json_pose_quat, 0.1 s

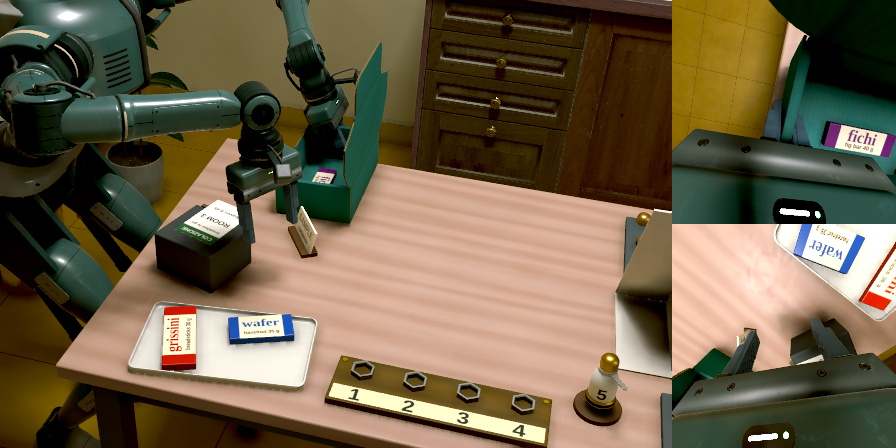R 486 -345 119, 11 -2 -99, -65 -76 -6, 73. L 540 80 25, 43 -3 -90, -7 -100 0, 9. Base. Camera 781 -1567 977, -13 82 -56, 98 18 4
{"right": {"position": [0.486, -0.345, 0.119], "rotation": [0.011, -0.935, 0.349, -0.057], "gripper": 0.073}, "left": {"position": [0.540, 0.080, 0.025], "rotation": [0.010, 0.974, -0.035, 0.223], "gripper": 0.009}, "base": [0.000, 0.000, 0.000]}

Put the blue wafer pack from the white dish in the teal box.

{"right": {"position": [0.490, -0.379, 0.119], "rotation": [0.013, -0.973, 0.219, -0.071]}, "left": {"position": [0.540, 0.081, 0.020], "rotation": [0.009, 0.972, -0.035, 0.230], "gripper": 0.000}}
